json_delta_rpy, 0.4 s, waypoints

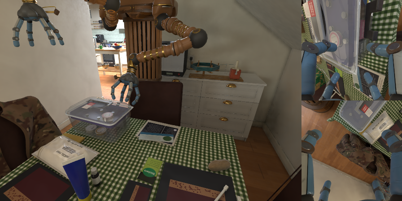R 766 -241 522, 5 5 -100, 98 -20 4, 195, tips 0 -110 179, 109 0 179, 0 109 179, -109 0 179. L 618 139 173, 60 -4 -80, -61 -67 -42, 110, tips 0 65 179, 64 0 179, 0 -65 179, -65 0 179. Camera 1386 584 572, -86 -29 -42, -32 95 -1

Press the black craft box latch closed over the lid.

{"right": {"position": {"x": 0.1, "y": -0.6, "z": -0.1}, "rotation": {"roll": 0.1, "pitch": -0.1, "yaw": 0.0}}, "left": {"position": {"x": -33.1, "y": -17.3, "z": 16.4}, "rotation": {"roll": 1.0, "pitch": 9.7, "yaw": 0.1}, "thumb": {"thumb_x": 0.0, "thumb_y": -0.5, "thumb_z": 0.6}, "index": {"index_x": 0.3, "index_y": 0.1, "index_z": 0.0}, "middle": {"middle_x": -0.1, "middle_y": -0.8, "middle_z": 0.0}, "ring": {"ring_x": 0.1, "ring_y": 0.0, "ring_z": 0.1}}}
